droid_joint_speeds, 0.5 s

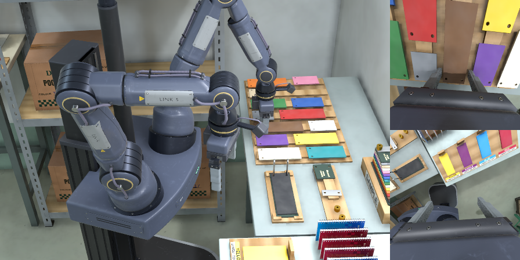R joints -19 0 -4 97 -19 89 17, 358 -226 313, 0 0 -100, 0 -100 0, 110. L joints 13 21 -19 124 -23 28 9, 321 365 16, 0 0 -100, 35 -94 0, 64. Torso joints 490. Base. Camera 651 -1148 1170, -29 74 -61, 94 34 -4

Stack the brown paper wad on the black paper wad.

[0.00, 0.00, 0.00, 0.00, 0.00, 0.00, 0.00, 0.00, 0.02, 0.02, 0.01, -0.01, 0.01, -0.01, -0.02, 0.57, 0.000, 0.000, 0.000, 0.000]
